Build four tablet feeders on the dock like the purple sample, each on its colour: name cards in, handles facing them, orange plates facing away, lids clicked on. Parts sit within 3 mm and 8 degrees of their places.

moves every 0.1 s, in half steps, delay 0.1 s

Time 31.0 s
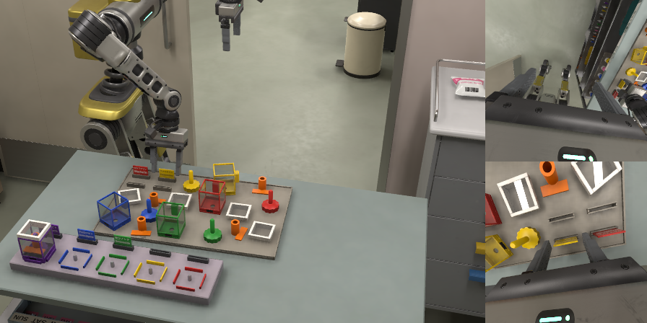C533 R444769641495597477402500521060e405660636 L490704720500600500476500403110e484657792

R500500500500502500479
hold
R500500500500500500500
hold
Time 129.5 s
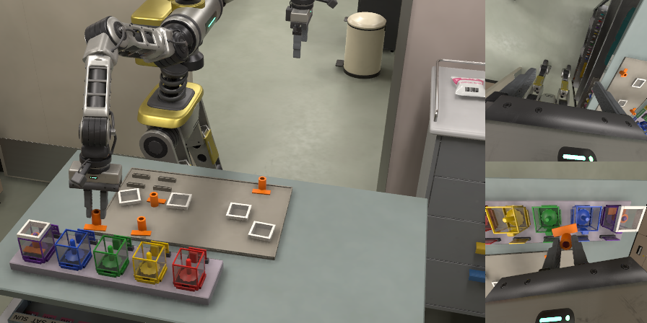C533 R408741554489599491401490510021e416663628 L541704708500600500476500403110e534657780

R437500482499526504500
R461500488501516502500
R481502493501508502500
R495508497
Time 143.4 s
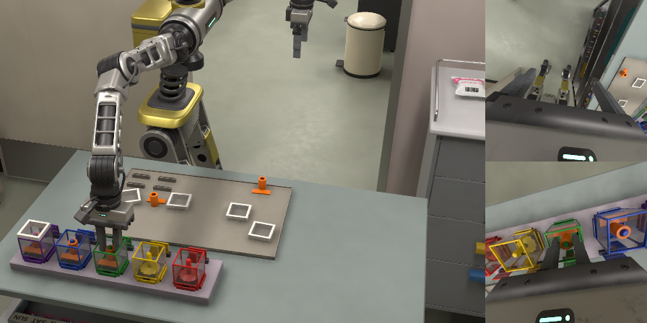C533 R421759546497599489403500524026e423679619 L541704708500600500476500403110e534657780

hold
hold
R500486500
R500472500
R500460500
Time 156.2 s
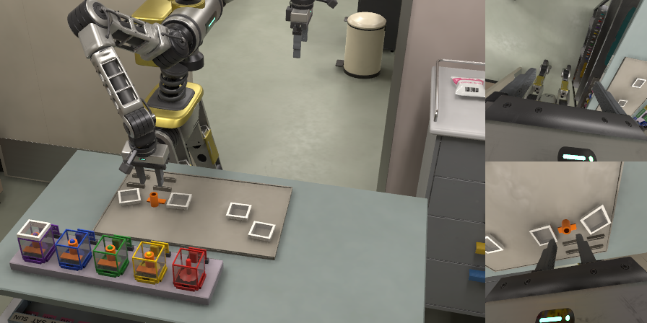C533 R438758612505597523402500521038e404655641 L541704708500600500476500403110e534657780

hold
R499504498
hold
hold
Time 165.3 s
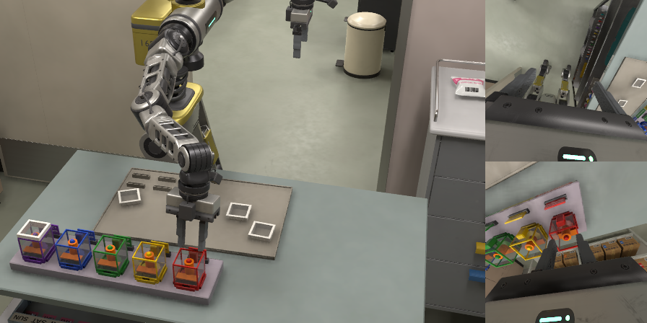C533 R470748539493598480593499464038e442703614 L541704708500600500476500403110e534657780

R542500609514568492500
R547502620515574488512e458424505
R550502623513578486500e462426512
R550502623512580484512
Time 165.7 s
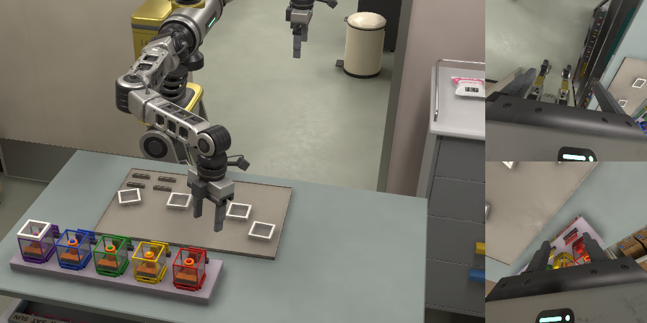C533 R479748562492599492565499424062e431692615 L541704708500600500476500403110e534657780

R551512621510580483500
R552524617507578481500
R550540609504574482500
R545554598502566483500
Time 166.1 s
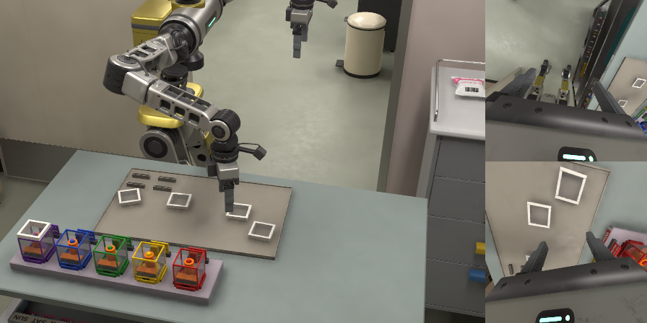C533 R490753590503600499507499400074e425679618 L541704708500600500476500403110e534657780

R534562574501550487500
R523560548501534489500
R513548524500518494500
R505532509
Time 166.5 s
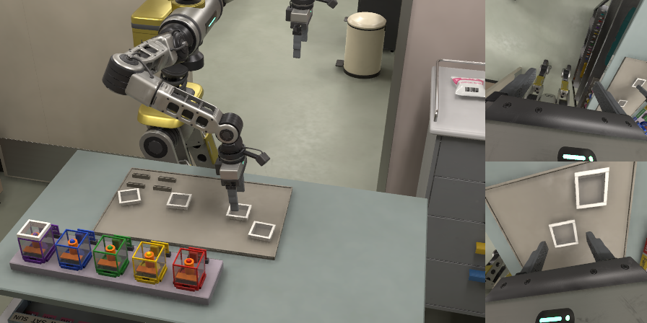C533 R495764601510599498480500402074e426680618 L541704708500600500476500403110e534657780

R501516502
hold
hold
hold
R501504498
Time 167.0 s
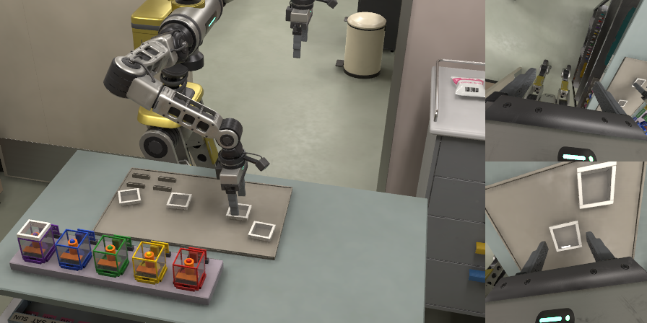C533 R496767602510599498480500402074e427681617 L541704708500600500476500403110e534657780

R501512498
R502520499
R500526500
R500522500
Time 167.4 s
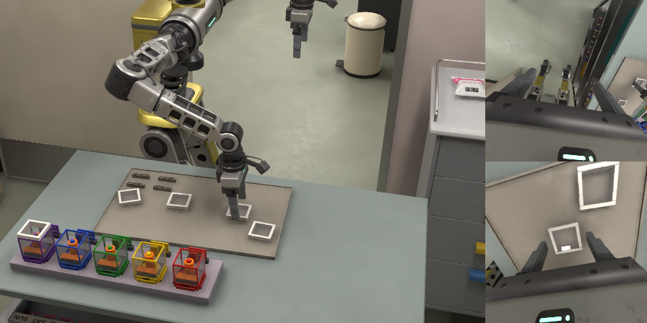C533 R496770601510599498480500402074e427683617 L541704708500600500476500403110e534657780

R500516500
R500508500
hold
hold
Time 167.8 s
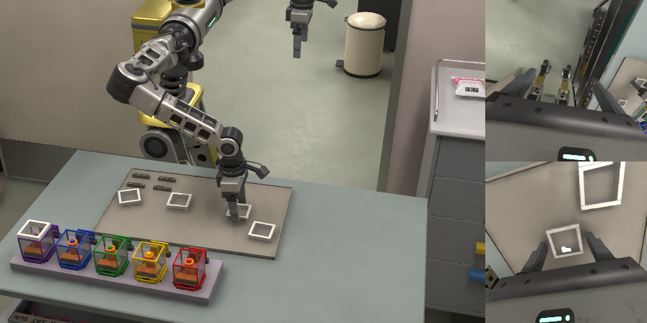C533 R496773601510599498480500402074e428685616 L541704708500600500476500403110e534657780

R500500500500500500473
hold
hold
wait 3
R500486500
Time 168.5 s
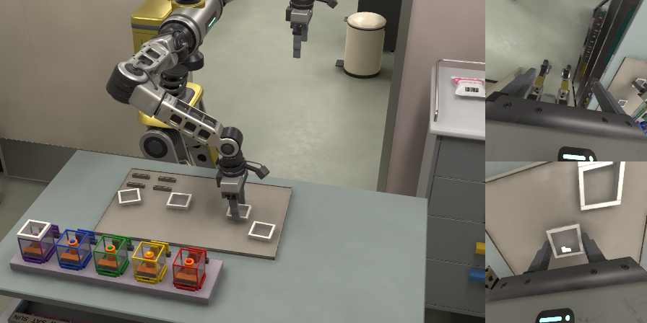C533 R496773601510599498480500402057e428685616 L541704708500600500476500403110e534657780

R498468499
R488444493500506500500
R471426485500514500500
R447416473500526500500
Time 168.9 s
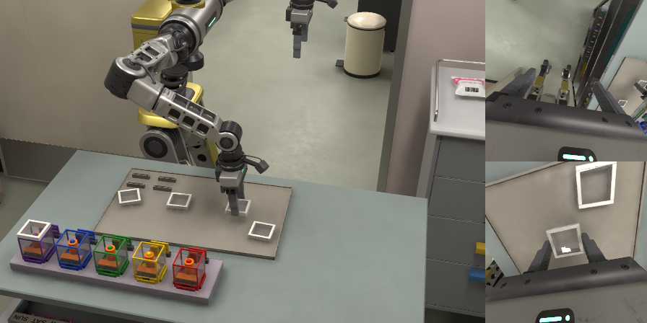C533 R495767601510599497478500402057e426681617 L541704708500600500476500403110e534657780

R428416463500534500500e454426543
R411428453500542500500e450440546
R399446448502548499500
R392468444500550500500
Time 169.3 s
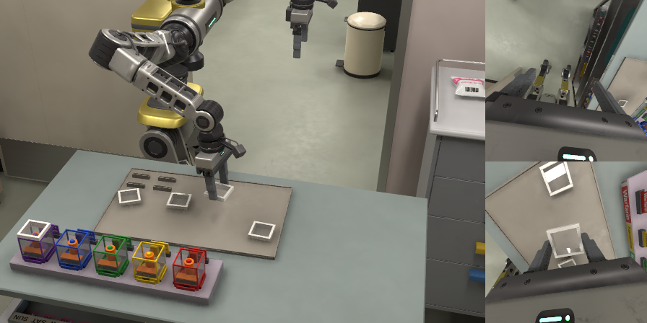C533 R478749592510599495452500412057e414663629 L541704708500600500476500403110e534657780

R390486445501550502500
R392496444501552502500
R392500444500552500500
R392500444498550501500
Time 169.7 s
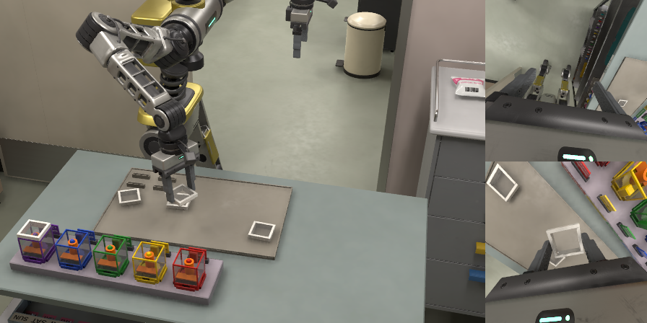C533 R455746580507599492422501437057e408659634 L541704708500600500476500403110e534657780

R390500445499550502500
R390500445499550502500
R392500446500550500500
R392500446500552500500
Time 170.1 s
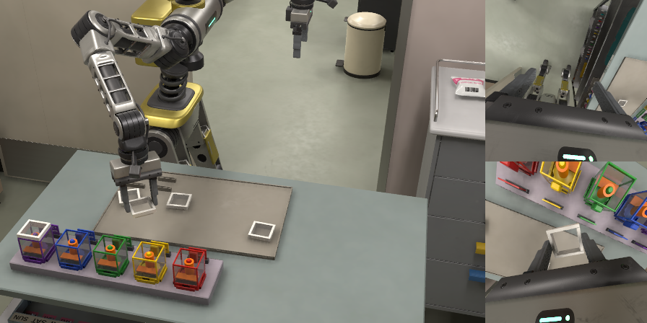C533 R434746570504599490406500465057e406660635 L541704708500600500476500403110e534657780

R392500446499552502500
R397500449499548502500
R405500453498544501500
R423500460498536501500
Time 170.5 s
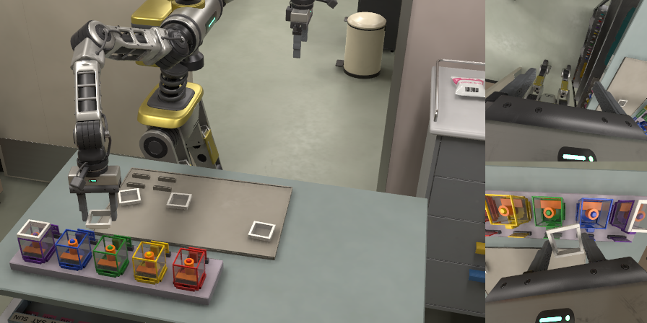C533 R411746558500599489400500502057e406666632 L541704708500600500476500403110e534657780

R442500470501526502500
R466500480501516502500
R483502490498508501500
R493506498
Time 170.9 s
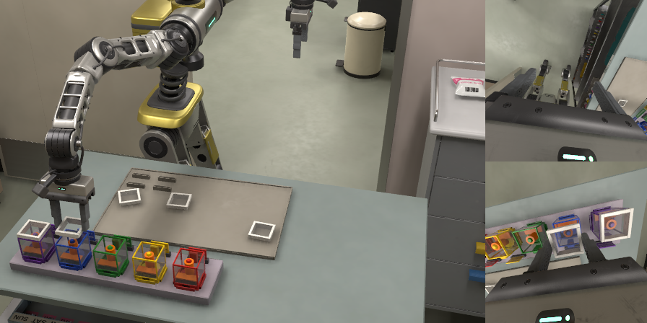C533 R398746551498599489403500523057e409674627 L541704708500600500476500403110e534657780

R498510501
R500510500
hold
hold
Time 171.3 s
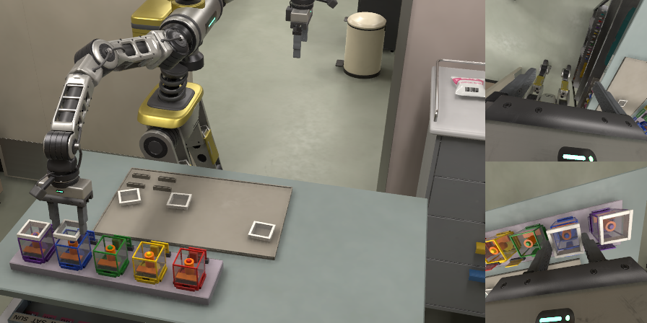C533 R398748551498599489403501524057e408675627 L541704708500600500476500403110e534657780

hold
R500508500
R499516498502500499500
R501522498
R502520499
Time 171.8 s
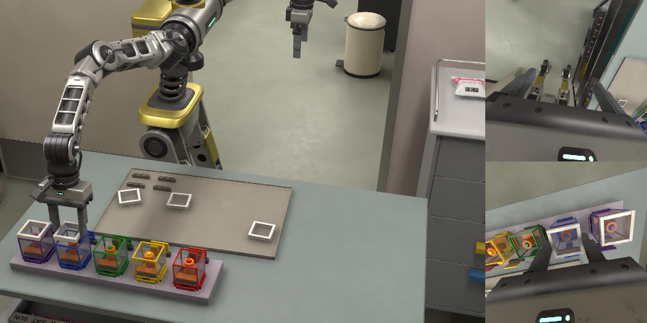C533 R397749551498599489403500524057e409676626 L541704708500600500476500403110e534657780

R501512502
hold
R500500500
hold
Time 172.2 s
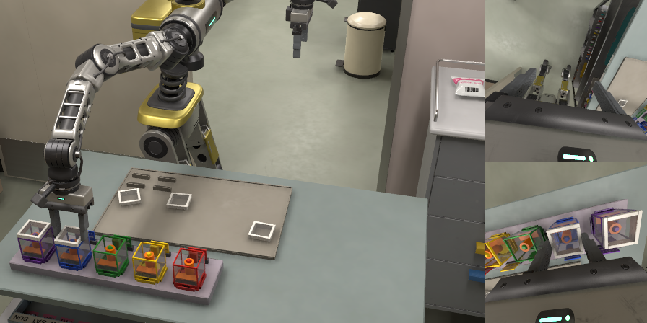C533 R398752551498599489403500524057e409677626 L541704708500600500476500403110e534657780

hold
R500508500
R500516500
R500522500
R502528499
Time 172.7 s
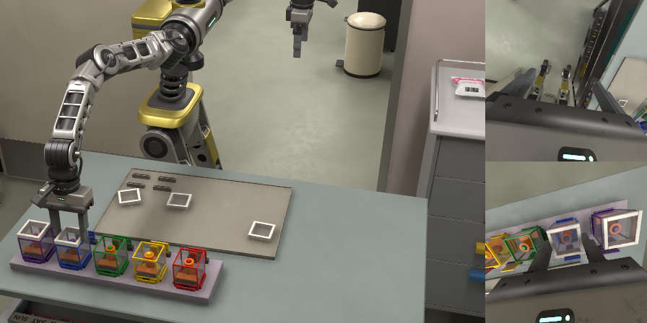C533 R398752551498599489403501524057e409678626 L541704709500600500476500403110e534657780

R502530499
R501530498
R501522498
R501514498
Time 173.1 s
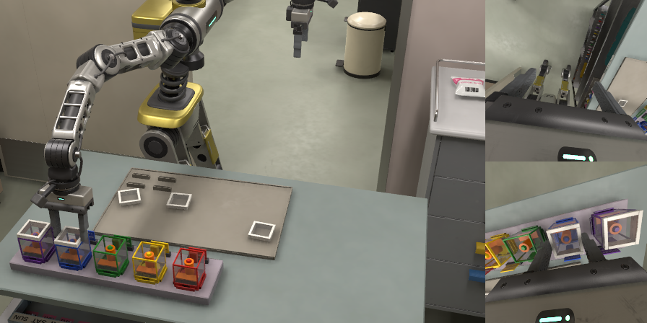C533 R398753551498599488403501524057e409678625 L541705709500600500476500403110e534657780

R501506498
R502500499
R500498500
hold
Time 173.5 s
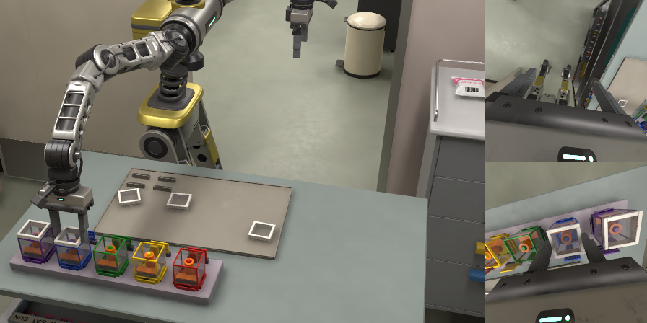C533 R398752551498599489403500524057e409678626 L541704708500600500476500403110e534657780

hold
R500500500500500500512
hold
hold
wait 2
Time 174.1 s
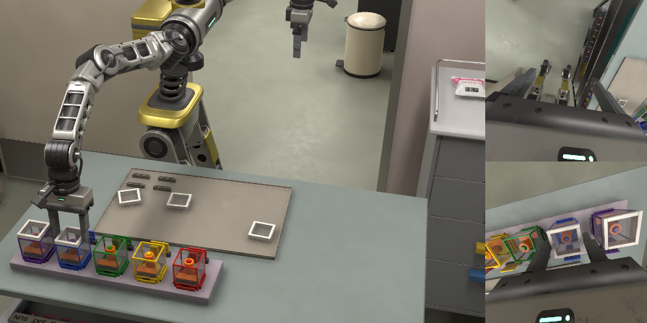C533 R398752551498599489403500524069e409678626 L541704708500600500476500403110e534657780

hold
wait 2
R500486500
R504470501e494488508
R518458504
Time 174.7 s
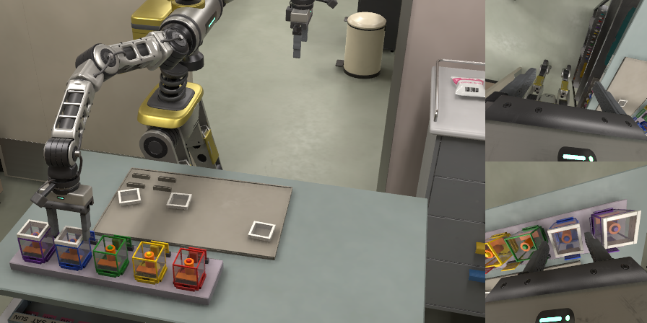C533 R398750551498599489403500524069e409677626 L541704708500600500476500403110e534657780

R536454509
R562466516500502500500
R585482523500502500503
R609494529
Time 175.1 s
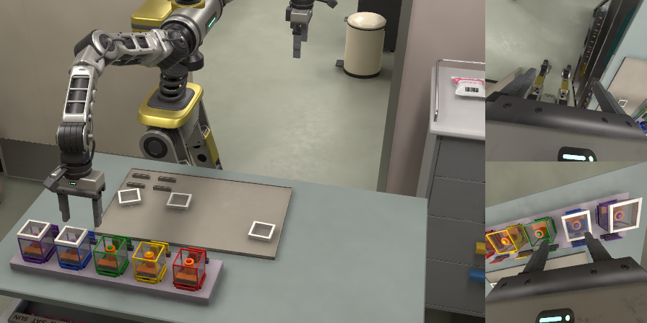C533 R410742555498599489403500525070e409667629 L541704708500600500476500403110e534657780

R623498533
R632500535500502500500
R632502535
R631502533e537486490
